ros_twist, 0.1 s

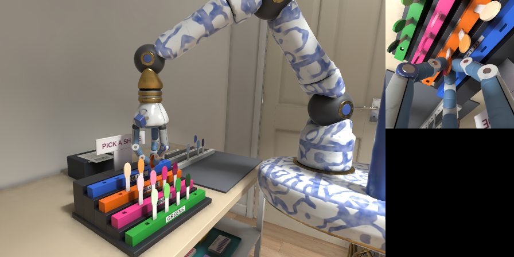R 434 325 134, -1 -1 -100, 100 -2 -1, 5, tips 0 -13 146, 7 6 146, -8 5 146. Base. Camera 28 758 325, 53 -83 -18, -84 -55 3

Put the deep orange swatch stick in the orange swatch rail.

twist: {linear: {x: 0.000, y: 0.001, z: 0.078}, angular: {x: 0.00, y: 0.00, z: 0.00}}
gripper: {position: 0.028}
thumb: {thumb_x: 0.000, thumb_y: -0.065, thumb_z: -0.002}
index: {index_x: 0.053, index_y: 0.032, index_z: 0.008}
middle: {middle_x: -0.055, middle_y: 0.033, middle_z: -0.001}
cmd_vel: {linear: {x: 0.000, y: 0.000}, angular: {z: 0.00}}
